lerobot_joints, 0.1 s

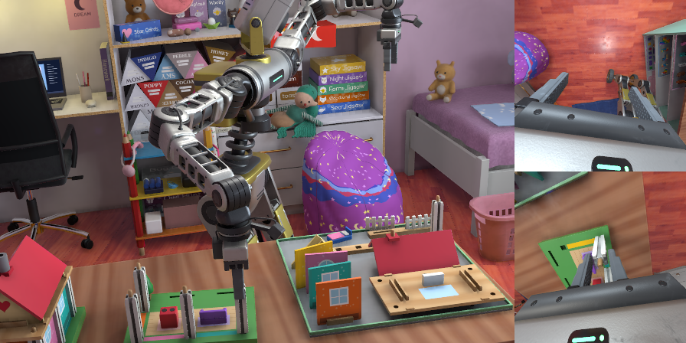R joints 61 95 -77 62 -80 77 -57, 270 -692 929, 0 0 -100, 40 -91 0, 29. L joints -5 118 15 100 119 -93 16, 363 420 1151, 0 0 -100, 0 -100 0, 110. Torso joints 439. Base. Camera 751 -1679 1608, -37 86 -36, 93 37 -6
{"right_j1.pos": 60.7, "right_j2.pos": 95.0, "right_j3.pos": -77.0, "right_j4.pos": 62.3, "right_j5.pos": -80.1, "right_j6.pos": 76.9, "right_j7.pos": -57.3, "right_grip.pos": 27, "left_j1.pos": -5.2, "left_j2.pos": 117.7, "left_j3.pos": 15.2, "left_j4.pos": 100.3, "left_j5.pos": 118.8, "left_j6.pos": -93.3, "left_j7.pos": 16.2, "left_grip.pos": 100, "t1.pos": 439.3, "forward.pos": 0.0, "left.pos": 0.0, "turn_left.pos": 0.0}

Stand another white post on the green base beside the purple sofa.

{"right_j1.pos": 61.5, "right_j2.pos": 95.6, "right_j3.pos": -75.2, "right_j4.pos": 63.0, "right_j5.pos": -81.3, "right_j6.pos": 79.2, "right_j7.pos": -56.9, "right_grip.pos": 27, "left_j1.pos": -5.3, "left_j2.pos": 117.7, "left_j3.pos": 15.2, "left_j4.pos": 100.3, "left_j5.pos": 118.8, "left_j6.pos": -93.3, "left_j7.pos": 16.2, "left_grip.pos": 100, "t1.pos": 439.3, "forward.pos": 0.0, "left.pos": -0.1, "turn_left.pos": 0.0}
